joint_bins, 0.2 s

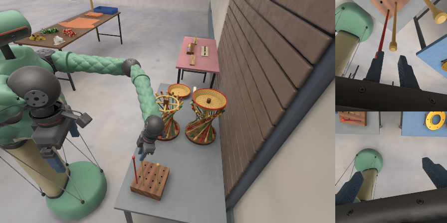R joints 19 117 2 117 123 -97 25, 495 -549 1446, 0 0 -100, 0 -100 0, 110. L joints 91 -5 -93 74 -69 86 -89, 679 -349 1116, -32 -8 -94, 23 -97 0, 28. Torso joints 785. Base. Camera 728 -871 1868, 10 75 -66, 99 -8 5

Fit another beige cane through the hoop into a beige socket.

128 128 128 128 128 128 128 255 128 127 128 127 128 128 128 65 128 128 128 128
